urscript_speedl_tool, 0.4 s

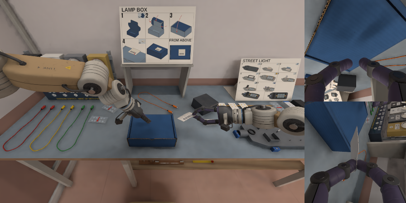R 208 412 365, -80 44 42, -30 -89 35, 0, tips 0 -4 145, 0 7 146. L -30 423 357, 41 87 29, -63 4 78, 9, tips 0 14 145, 0 -12 145. Base. Head 0 41. Camera 1367, 0 66 75, 100 0 0

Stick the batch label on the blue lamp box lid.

speedl(in_tool([0.173, 0.049, 0.201, -0.04, -0.75, 0.40]), a=5) # right
rq_move(255) # right
set_thumb([0.000, 0.000, 0.000]) # right
set_index([0.000, 0.000, 0.000]) # right
speedl(in_tool([0.016, 0.029, -0.014, -0.19, 0.00, -0.14]), a=5) # left
rq_move(255) # left
set_thumb([0.000, -0.020, -0.006]) # left
set_index([0.000, 0.024, -0.009]) # left
set_base([0.000, 0.000, 0.000])
set_head([0.00, 0.00])
